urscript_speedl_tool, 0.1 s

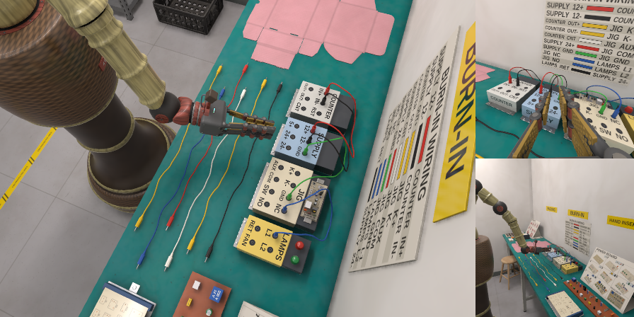R 45 756 410, 97 24 -11, -7 -19 -98, 19. Base. Camera 895, -4 92 39, 100 5 0

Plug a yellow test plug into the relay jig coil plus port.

speedl(in_tool([-0.094, 0.139, -0.201, 0.21, -0.68, -0.57]), a=5)
rq_move(218)
set_base([0.000, 0.000, 0.00])
